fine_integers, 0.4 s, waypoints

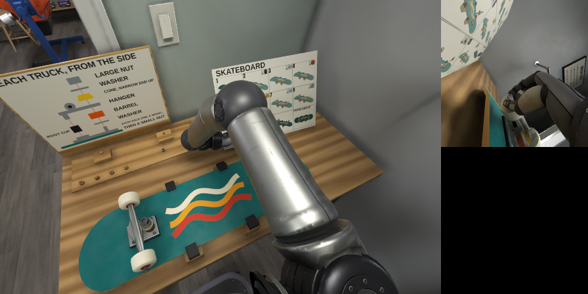R 457 -302 107, -36 -60 -71, -2 -76 65, 5, tips 12 27 104, 13 51 106, 6 38 52, -9 36 47. Base. Head -25 52. Camera 120 -33 635, 56 -26 -79, -42 -91 0
45731,-30242,10683,23988,-1906,-4426,521,1203,2678,10379,1335,5092,10609,580,3827,5232,-901,3605,4682,0,0,0,-4350,9058

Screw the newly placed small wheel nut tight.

45828,-30507,10683,31316,-424,-5641,1392,1203,2178,10379,1233,5841,10507,580,3626,5830,-901,3505,5082,0,22,0,-4348,9056
